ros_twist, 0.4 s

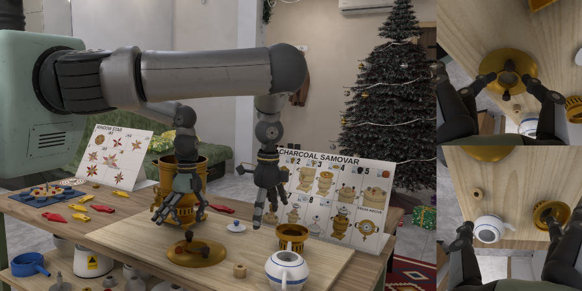R 520 -386 157, -1 -1 -100, 99 12 -1, 126, tips 0 -75 145, 23 102 129, 0 73 147, -23 101 130. L 487 -139 97, -6 -9 -99, 88 -48 -1, 44, tips 0 32 145, 23 -102 129, 0 -30 146, -23 -102 129. Base. Camera -381 -818 536, 82 54 -19, 55 -83 1

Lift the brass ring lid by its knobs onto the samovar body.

right_twist: {linear: {x: -0.009, y: 0.010, z: -0.004}, angular: {x: 0.00, y: 0.00, z: 0.19}}
right_gripper: {position: 0.123}
right_thumb: {thumb_x: 0.000, thumb_y: 0.016, thumb_z: 0.000}
right_index: {index_x: 0.000, index_y: 0.000, index_z: 0.000}
right_middle: {middle_x: 0.000, middle_y: -0.014, middle_z: 0.001}
right_ring: {ring_x: 0.000, ring_y: 0.000, ring_z: 0.000}
left_twist: {linear: {x: 0.000, y: 0.000, z: 0.000}, angular: {x: 0.00, y: 0.00, z: 0.00}}
left_gripper: {position: 0.044}
left_thumb: {thumb_x: 0.000, thumb_y: 0.000, thumb_z: 0.000}
left_index: {index_x: 0.000, index_y: 0.000, index_z: 0.000}
left_middle: {middle_x: 0.000, middle_y: 0.000, middle_z: 0.000}
left_ring: {ring_x: 0.000, ring_y: 0.000, ring_z: 0.000}
cmd_vel: {linear: {x: 0.000, y: 0.000}, angular: {z: 0.000}}
